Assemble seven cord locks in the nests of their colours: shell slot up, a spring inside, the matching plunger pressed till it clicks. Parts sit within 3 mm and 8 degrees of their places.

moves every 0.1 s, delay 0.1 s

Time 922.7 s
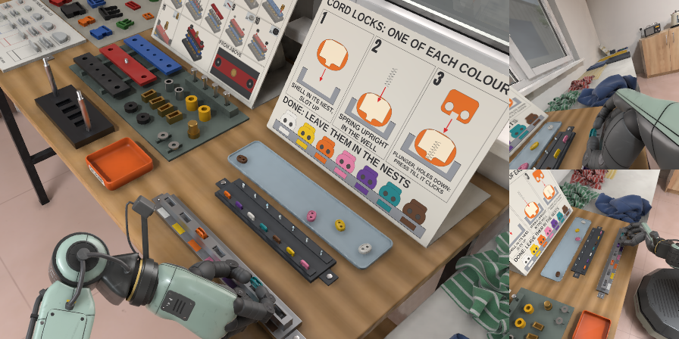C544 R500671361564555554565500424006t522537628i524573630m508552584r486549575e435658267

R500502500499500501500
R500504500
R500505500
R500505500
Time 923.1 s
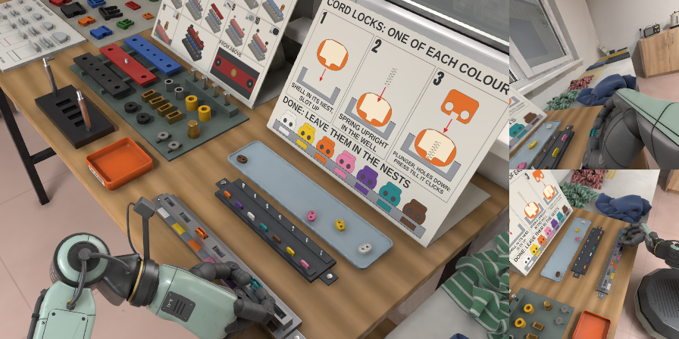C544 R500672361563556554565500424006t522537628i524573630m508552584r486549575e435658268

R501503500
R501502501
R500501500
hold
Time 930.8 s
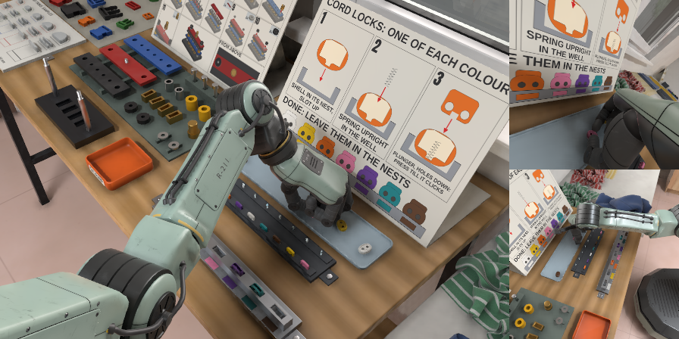C544 R526680404500600500596500473001t522540629i524568631m508552583r487549573e462630329

hold
Rt500501500i500499500
Rt500499500i500501500
hold
Rt500498500i500502500
Rt500498500i500502500
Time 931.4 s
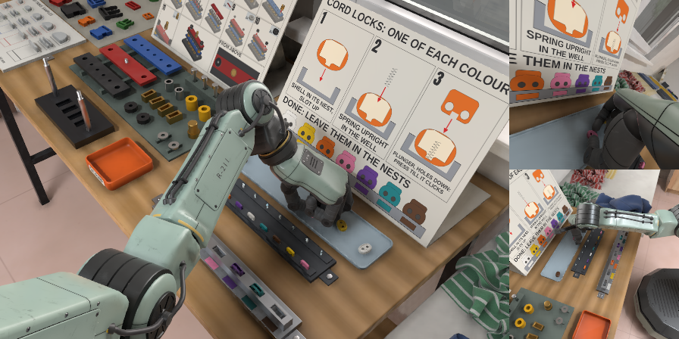C544 R526680404500600500596500473003t522539629i524569631m508552583r487549573e462630329

Rt500496500i499505500m500500501r500500501
Rt500494501i499508499m500500504r500499503
Rt500496500m500500505r500499505
Rt500499500m500500505
Rr500500503
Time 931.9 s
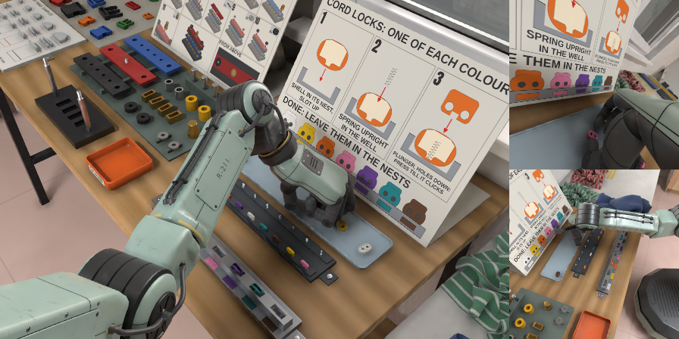C544 R526680404500600500596500473012t522533629i523577630m508552586r487548576e462630329

hold
hold
R500494501498495500500
R501488501496488501500
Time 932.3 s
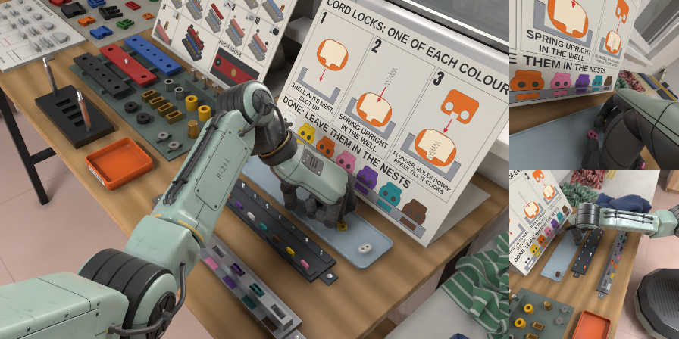C544 R526680404500600499597500474012t522534629i523578630m508552589r487548579e462630329

R501490501493479501500
R501496502491472501500
R500499503490469500500
R500499503490468498500
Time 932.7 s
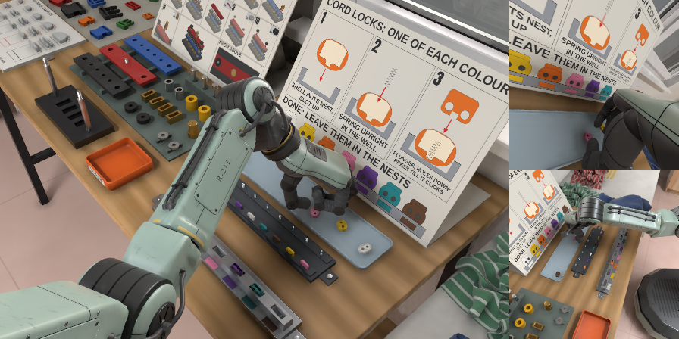C544 R526676405501599488600500509012t522534629i523578630m508552589r487548579e462632327

R500500501490468496500
R499499501490468495500
R499499501491469495500
R499499501492468494500
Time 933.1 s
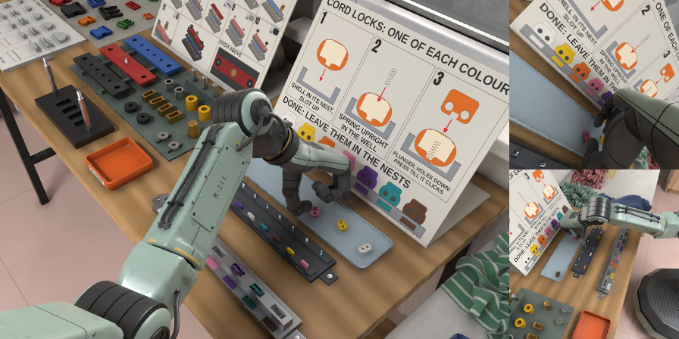C544 R527676405514596476587500549012t522534629i523578630m508552589r487548579e461636323

R498500500492468492500
R498500499493469491500
R499500499495469491500
R499500498496469491500
